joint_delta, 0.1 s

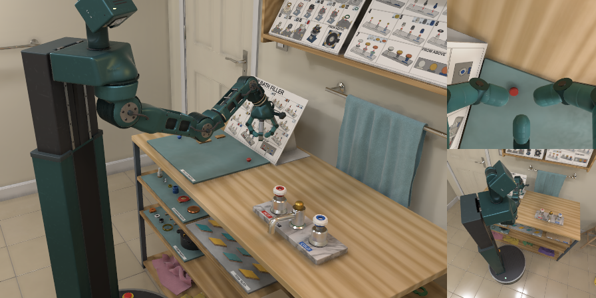R joints -63 59 62 -14 -83 -162, 379 542 139, 0 0 -100, -74 -67 0, 29, tips 0 -23 136, 19 11 137, -19 11 136. Torso joints 558. Base. Camera 809 -1136 899, -30 85 -42, 94 34 1

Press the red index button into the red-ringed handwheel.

R501500501501500500499t500500500i500501500m500500500 B500500537
